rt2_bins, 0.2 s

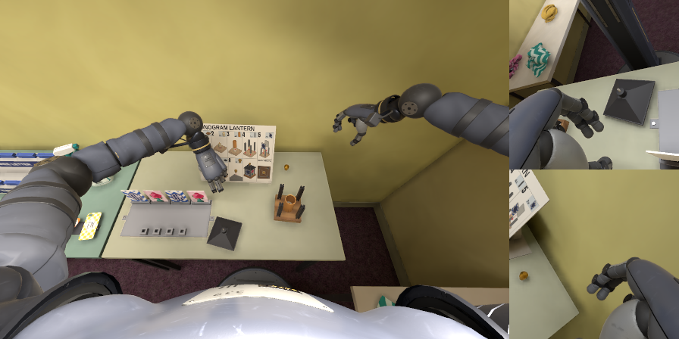R 575 -281 291, 0 0 -100, 87 50 0, 55, tips 15 12 124, 24 82 126, 7 82 125, -10 40 66, -21 39 59. L 448 160 158, 0 -1 -100, 82 57 0, 30, tips 15 -25 124, 24 -69 125, 6 -70 125, -10 -40 65, -21 -39 59. Base. Camera 121 2 757, 55 2 -84, 4 -100 0

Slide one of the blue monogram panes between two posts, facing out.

0 128 128 128 128 128 128 109 128 128 128 128 128 128 128 128 128 128 128 128 128 128 128 126 159 126 129 128 100 165 128 128 128 128 128 128 128 128 128 128 128 128 128 128 128 128 128 128
